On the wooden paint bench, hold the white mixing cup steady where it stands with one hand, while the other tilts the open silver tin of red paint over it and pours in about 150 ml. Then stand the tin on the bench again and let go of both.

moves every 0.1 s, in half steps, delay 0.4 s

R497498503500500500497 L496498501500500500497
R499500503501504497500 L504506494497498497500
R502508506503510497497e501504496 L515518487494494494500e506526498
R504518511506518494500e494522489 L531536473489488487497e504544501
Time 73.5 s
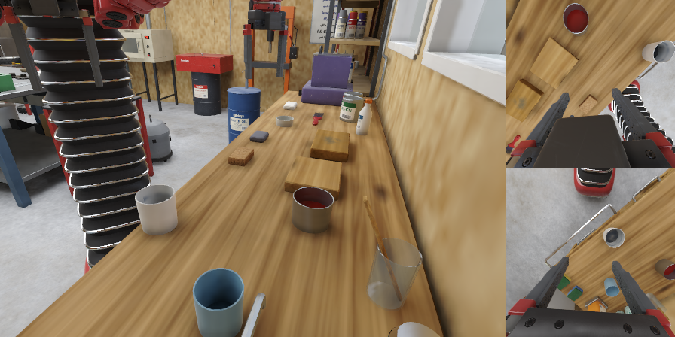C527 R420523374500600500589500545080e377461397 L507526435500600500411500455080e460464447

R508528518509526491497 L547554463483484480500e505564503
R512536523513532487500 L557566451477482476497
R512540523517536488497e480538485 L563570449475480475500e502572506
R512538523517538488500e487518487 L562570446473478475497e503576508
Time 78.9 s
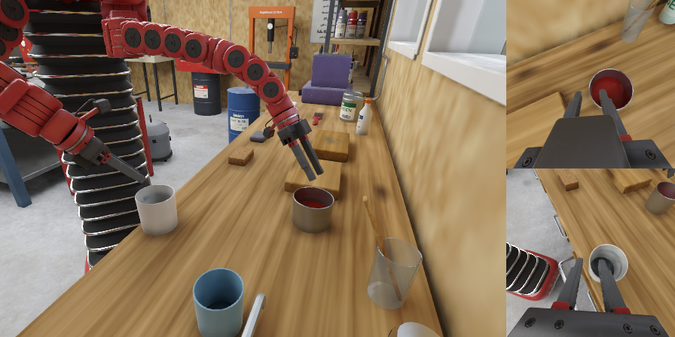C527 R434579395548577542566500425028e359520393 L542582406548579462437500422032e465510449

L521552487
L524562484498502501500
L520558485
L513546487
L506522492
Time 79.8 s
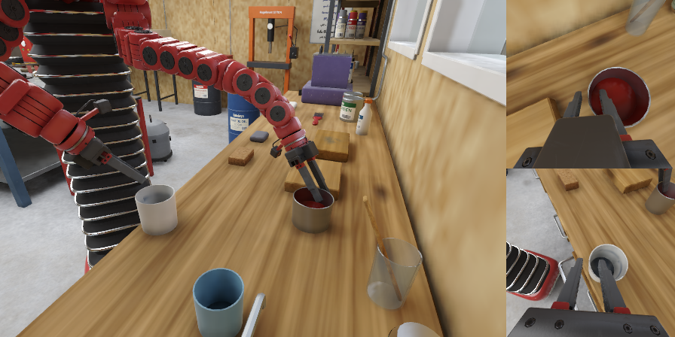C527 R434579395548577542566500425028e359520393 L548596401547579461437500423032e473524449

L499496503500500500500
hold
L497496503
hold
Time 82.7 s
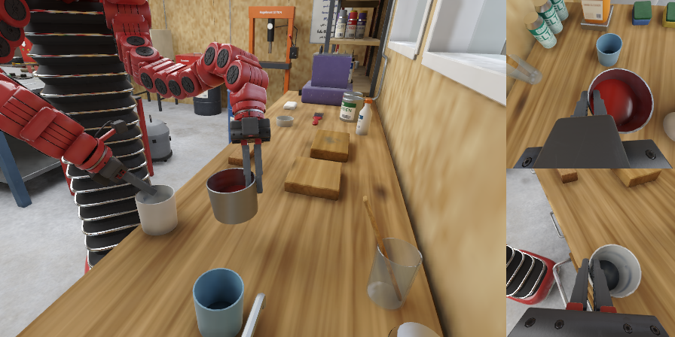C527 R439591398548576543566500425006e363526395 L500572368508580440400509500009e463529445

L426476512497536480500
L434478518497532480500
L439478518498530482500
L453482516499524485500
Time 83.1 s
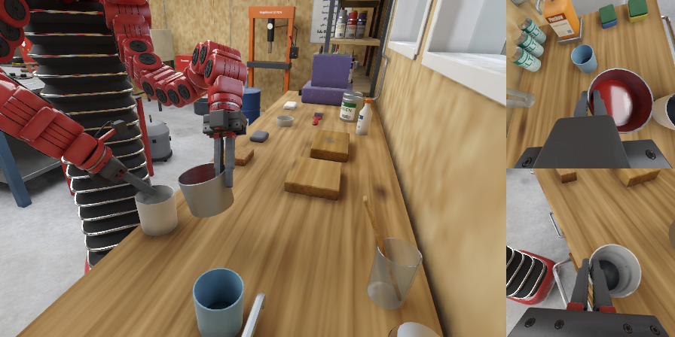C527 R439591398549576542566500424006e363526395 L485567367502578438406522525009e459534448

L466488513501518489500
L482492508
hold
L499494503
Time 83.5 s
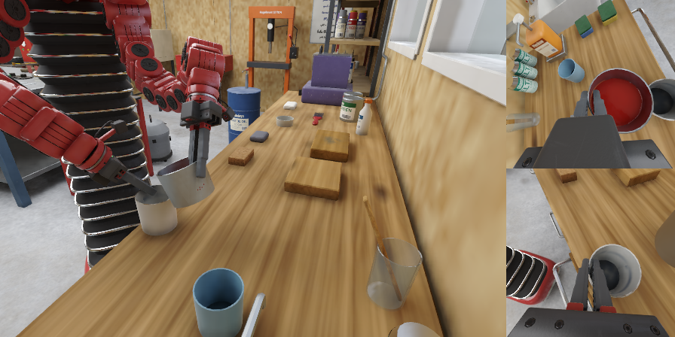C527 R439591398549576542566500425006e363526395 L472564370499577436417535544009e456537452

hold
hold
hold
hold
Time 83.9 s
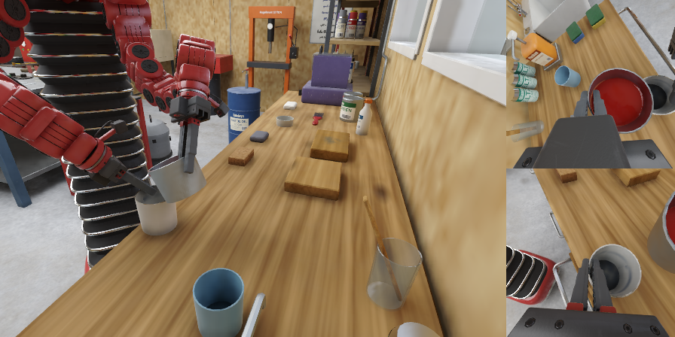C527 R438591398549576542566500425006e363526395 L467563371498577437423539551009e455538452

hold
hold
hold
hold
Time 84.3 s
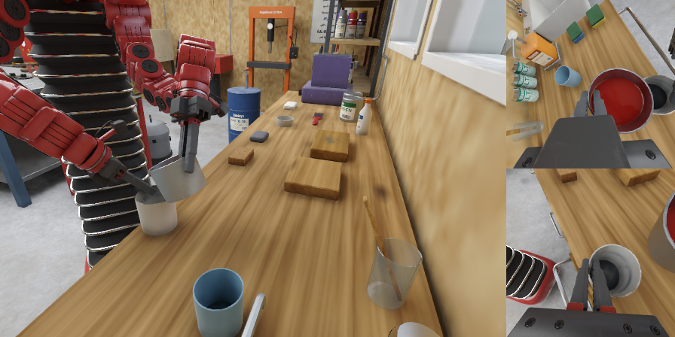C527 R438591398549576542566500425006e363526395 L468563371498577437423539550009e455538452

hold
hold
L494500500492502496500
L487504500487506492500
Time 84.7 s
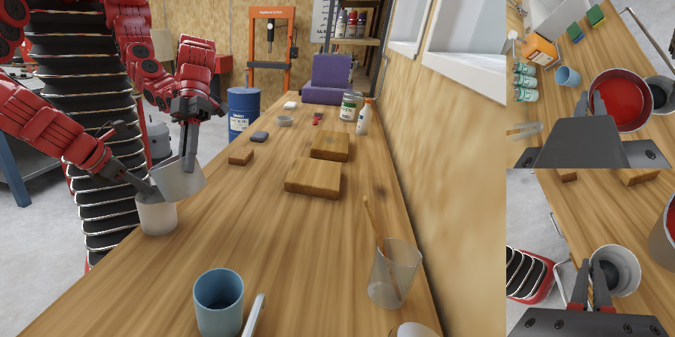C527 R438591398549577542566500425006e363526395 L468563371498577437423539550009e455538452

L479512501478508486500
L475514500473510484500
L475514500474510485500
L479508501481508487500
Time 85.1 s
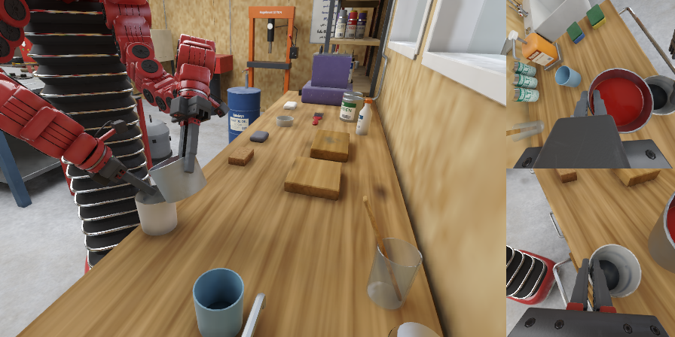C527 R438591398549577542566500425006e363526395 L467563371498576435423540550009e454539453

L486502503486506490500
L491496503491502491500
L494494506491500491500
L493490504490500489500
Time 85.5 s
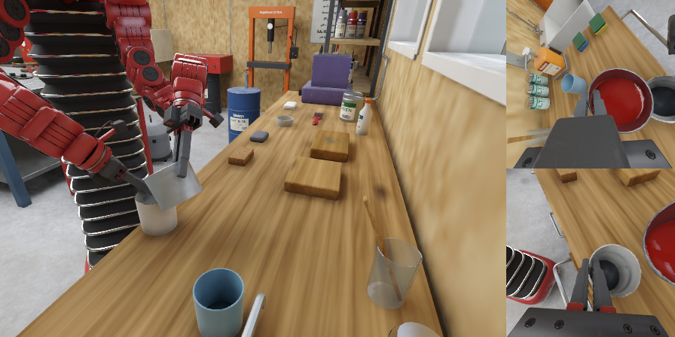C527 R438591398549576542566500425006e363526395 L463566370501565424431555546009e450549461

L493492504490500489500
L494494506492500490500
L494494506492500490500
L494490506492500488500
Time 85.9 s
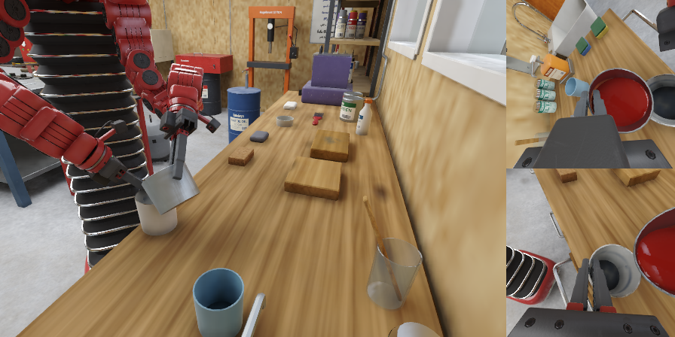C527 R438591398549577542566500425006e363526395 L462566371504559419436563543009e447554465

L492490507490502489500
L490490508491502491500e495510523
L490492508491500491500e494508521
L490492508492500488500
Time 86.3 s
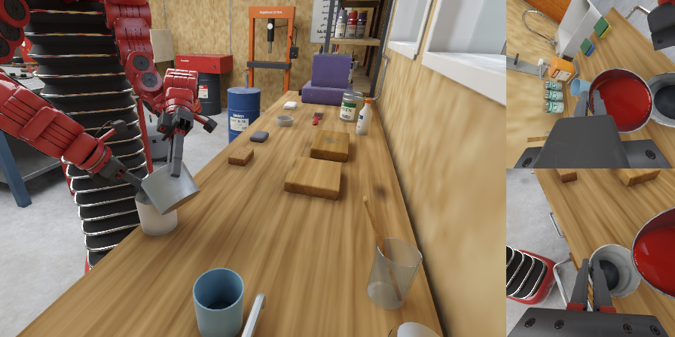C527 R438591398549577542566500425006e363526395 L461566372508554416441570539009e445557469

L492494507492500488500
L492492507492500490500
L492490507491500491500
L491490509490500489500
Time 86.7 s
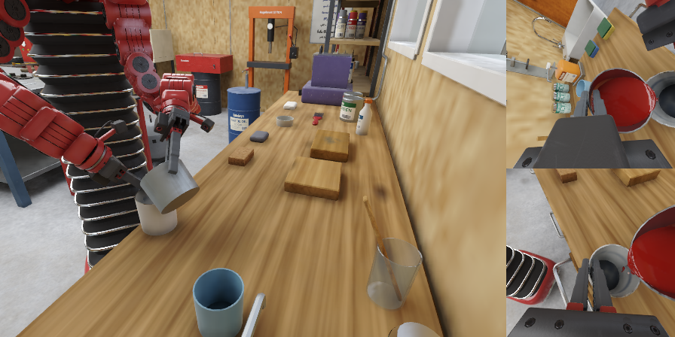C527 R438591398549576542566500425006e363526395 L460564372512548413446577535009e444559473

L489492510492500488500
L488490508492500488500
L489490506490502489500
L490494508490500489500
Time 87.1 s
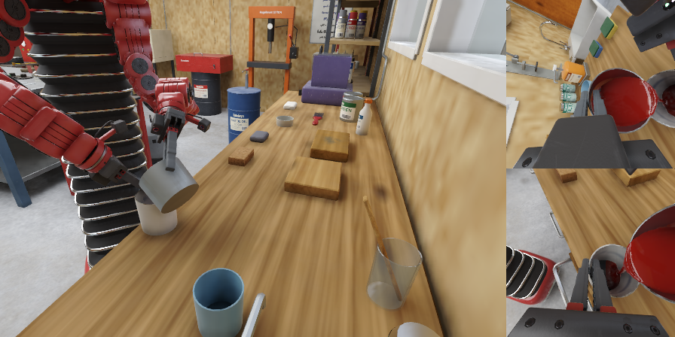C527 R438591398549577542566500425006e363526395 L458563373515542411452582530009e442561477

L491496509491500491500
L491496509492500490500
L492494507492500488500
L492492507492500488500
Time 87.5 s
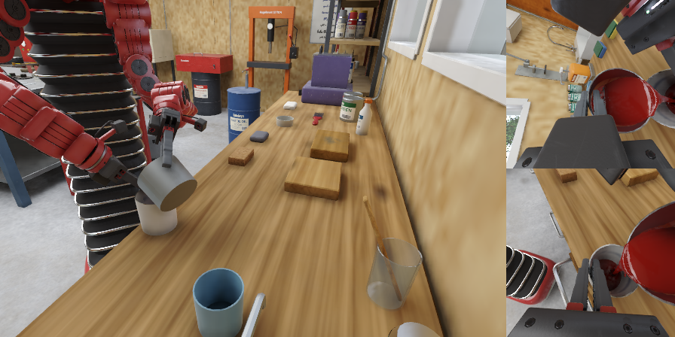C527 R438591398549577542566500425006e363526395 L457562375518535408459588525009e440563481

R499498503500500500506 L490494508490500489500
L491496509491500491500
L490494508490500489500
L490492508492500488500
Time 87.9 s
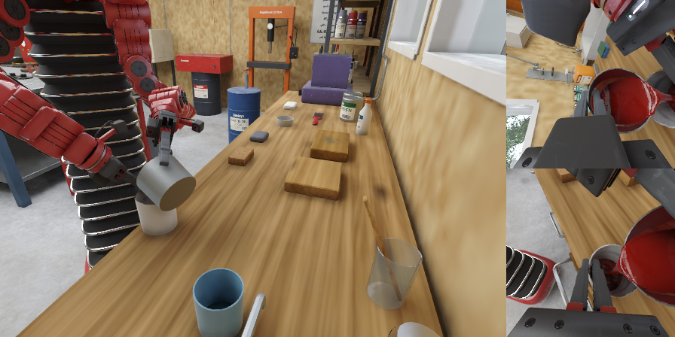C527 R438591398549577542566500425006e363526395 L455562376521529406465592520009e438565485

L490492508492500488500
L490490508491500491500
L492492507494502494500
hold
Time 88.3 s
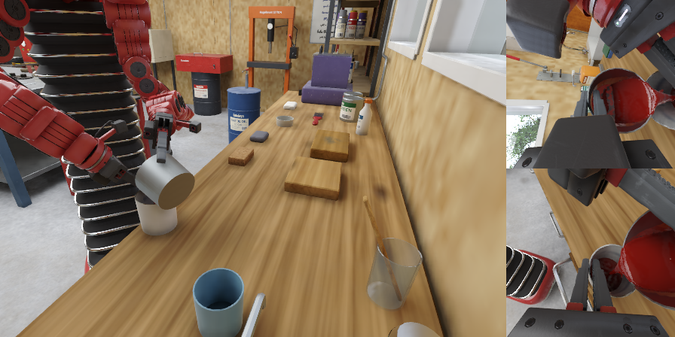C527 R438591398548577542566500425006e363526395 L454561377523521405472595514009e435568488

L499498503
hold
hold
hold
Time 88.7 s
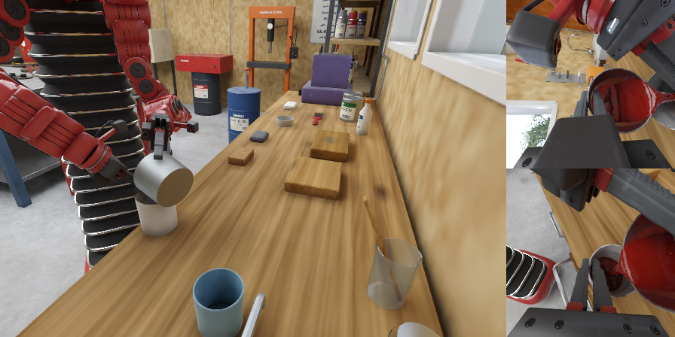C527 R438591398548577542566500425006e363526395 L452560378523515404478597510009e433570490

hold
hold
hold
hold
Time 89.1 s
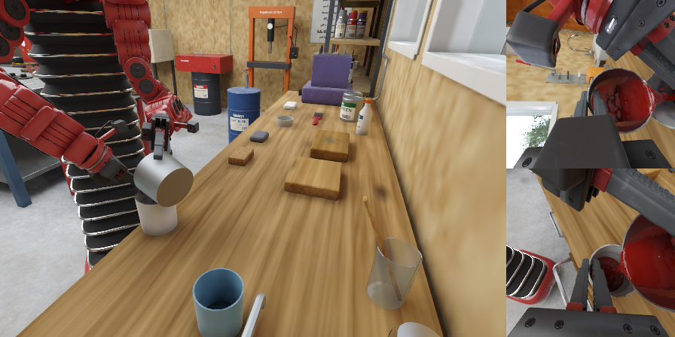C527 R438591398548577542566500425006e363526395 L452560378523515404479597510009e433569490

hold
hold
hold
hold
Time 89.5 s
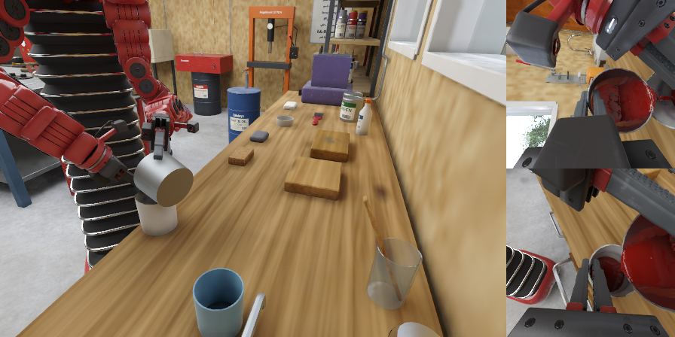C527 R438591398548577542566500425006e363526395 L452560378523515404479597510009e433569490

hold
hold
hold
hold
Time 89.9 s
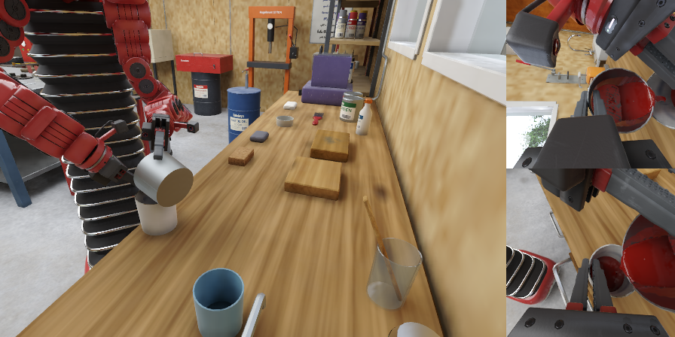C527 R438591398548577542566500425006e363526395 L452560378523515404479597510009e433569490

hold
hold
hold
hold
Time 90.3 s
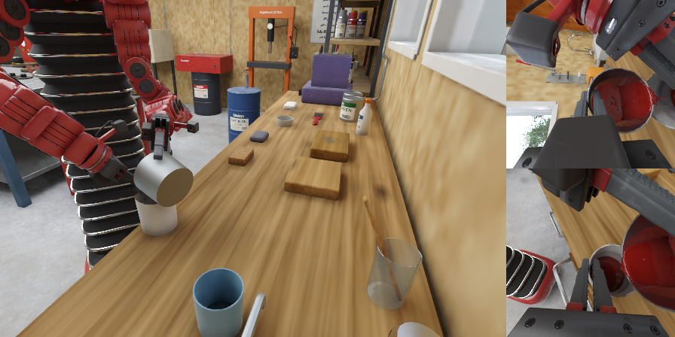C527 R438591398548577542566500425006e363526395 L452560378523515404479597510009e433569490

hold
hold
hold
hold
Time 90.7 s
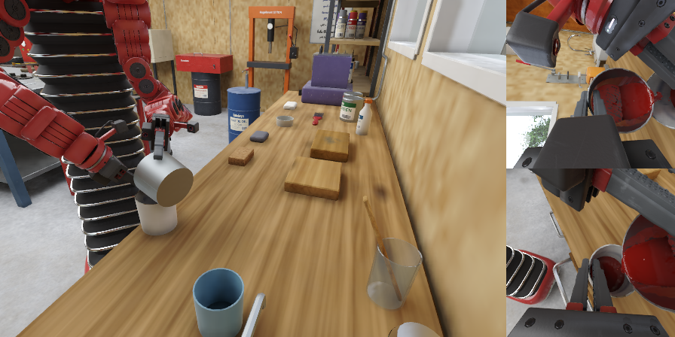C527 R438591398548577542566500425006e363526395 L452560378523515404479597510009e433569490

L504500499504498505500
L509502495508498512500
L515506489515500520500
L518506485522500527500
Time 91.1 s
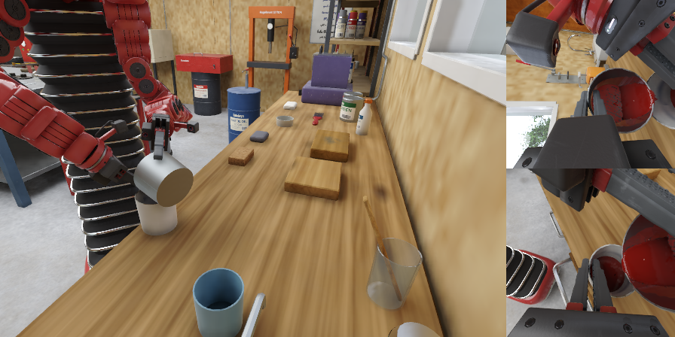C527 R438591398548577542566500425006e363526395 L452560378523515404479597510009e433569490

L522506484525500530500
L522508484525500532500
L520506483525500532500
L518508485525500532500
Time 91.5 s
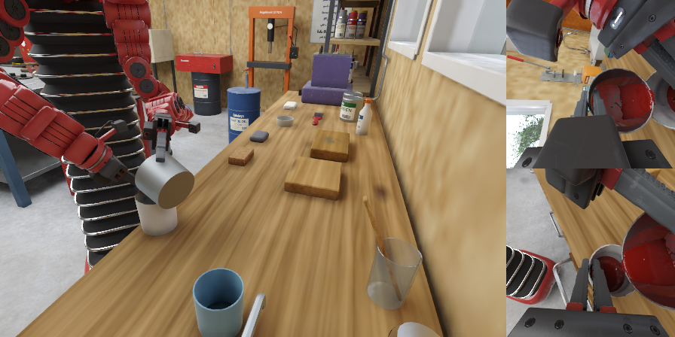C527 R438591399548577542566500425006e363526395 L454561377522521405472595515009e436567488

L519508487527500531500
L519512487528498533500
L517510482526496533500
L516508473524494534500
